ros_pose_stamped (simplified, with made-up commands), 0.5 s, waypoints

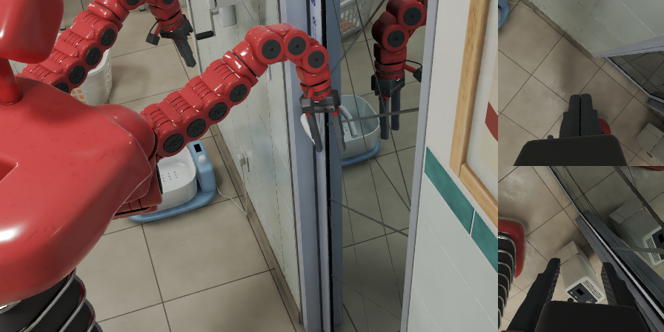R 593 -369 1201, -13 -25 -96, 11 -96 24, 46. L 747 107 1218, 17 -13 -98, 0 -99 13, 0. Camera -573 -894 2352, 61 40 -68, 47 -88 -9
right_pose: {position: {x: 0.5935, y: -0.3689, z: 1.2008}, orientation: {x: 0.988, y: 0.048, z: -0.072, w: 0.125}}
right_gripper: {position: 0.0460}
left_pose: {position: {x: 0.7472, y: 0.1070, z: 1.2185}, orientation: {x: 0.994, y: 0.004, z: 0.088, w: 0.064}}
left_gripper: {position: 0.0000}

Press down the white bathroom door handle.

right_pose: {position: {x: 0.6816, y: -0.2902, z: 1.1443}, orientation: {x: 0.926, y: 0.188, z: -0.030, w: 0.325}}
left_pose: {position: {x: 0.8267, y: 0.0660, z: 1.1574}, orientation: {x: 0.945, y: 0.020, z: 0.298, w: 0.130}}
left_gripper: {position: 0.0005}
